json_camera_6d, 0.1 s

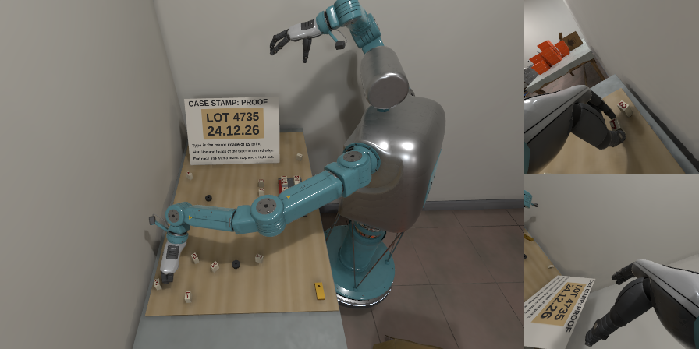R 92 -405 950, -28 37 89, -96 -17 -23, 96, tips 15 -12 123, 21 106 124, 4 106 125. L -309 327 922, -24 69 69, -6 -72 70, 15, tips 15 -26 124, 16 -68 125, 6 -43 73. Base. Camera 925, -1 -70 -72
{"right": {"position": [0.092, -0.405, 0.950], "rotation": [-0.061, 0.913, -0.403, -0.958, -0.166, -0.232], "gripper": 0.096, "thumb": [0.015, -0.012, 0.123], "index": [0.021, 0.106, 0.124], "middle": [0.004, 0.106, 0.125]}, "left": {"position": [-0.309, 0.327, 0.922], "rotation": [-0.968, -0.131, -0.212, -0.055, -0.716, 0.696], "gripper": 0.015, "thumb": [0.015, -0.026, 0.124], "index": [0.016, -0.068, 0.125], "middle": [0.006, -0.043, 0.073]}, "base": [0.000, 0.000, 0.000]}

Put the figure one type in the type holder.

{"right": {"position": [0.092, -0.405, 0.951], "rotation": [-0.061, 0.913, -0.403, -0.958, -0.166, -0.232], "gripper": 0.096, "thumb": [0.015, -0.012, 0.123], "index": [0.021, 0.106, 0.124], "middle": [0.004, 0.106, 0.125]}, "left": {"position": [-0.309, 0.328, 0.924], "rotation": [-0.969, -0.131, -0.212, -0.055, -0.716, 0.696], "gripper": 0.009, "thumb": [0.015, -0.029, 0.124], "index": [0.016, -0.063, 0.125], "middle": [0.006, -0.043, 0.074]}, "base": [0.000, 0.000, 0.000]}
